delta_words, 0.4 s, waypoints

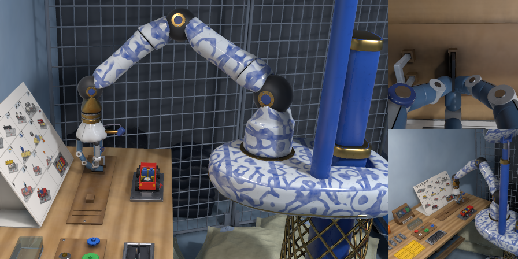R -283 728 1487, 0 100 0, -47 0 -88, 0, tips 0 -8 146, 7 4 146, -6 3 146. Base. Camera 765, 2 37 93, 100 -5 0

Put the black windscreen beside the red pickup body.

R right 12 up 28 near 2 tipaway 0t500509495i489493492m511494493
